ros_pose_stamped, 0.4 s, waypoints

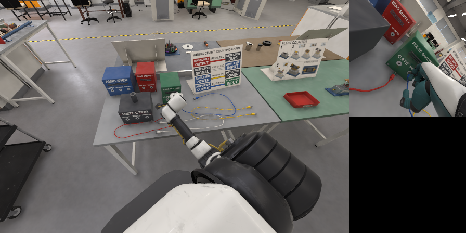R 494 -403 929, 11 -23 -97, 86 -47 21, 14, tips 17 27 106, 17 67 108, 6 43 74, -10 40 65, -21 39 59. Base. Head -38 52. Camera 50 -51 1536, 48 -38 -79, -62 -79 0
pose: {position: {x: 0.4941, y: -0.4028, z: 0.9294}, orientation: {x: 0.857, y: 0.500, z: -0.009, w: 0.128}}
gripper: {position: 0.0136}
thumb: {thumb_x: 0.0174, thumb_y: 0.0266, thumb_z: 0.1065}
index: {index_x: 0.0172, index_y: 0.0672, index_z: 0.1077}
middle: {middle_x: 0.0060, middle_y: 0.0433, middle_z: 0.0742}
ring: {ring_x: -0.0098, ring_y: 0.0399, ring_z: 0.0655}
little: {little_x: -0.0212, little_y: 0.0387, little_z: 0.0592}
base: {forward: 0.0000, left: 0.0000, turn_left: 0.000}
head: {pan: -0.665, tilt: 0.907}

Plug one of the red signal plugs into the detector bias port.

pose: {position: {x: 0.5063, y: -0.3994, z: 0.9240}, orientation: {x: 0.720, y: 0.666, z: -0.059, w: 0.186}}
gripper: {position: 0.0141}
index: {index_x: 0.0172, index_y: 0.0675, index_z: 0.1075}
middle: {middle_x: 0.0060, middle_y: 0.0436, middle_z: 0.0738}
ring: {ring_x: -0.0099, ring_y: 0.0399, ring_z: 0.0657}
little: {little_x: -0.0209, little_y: 0.0389, little_z: 0.0588}
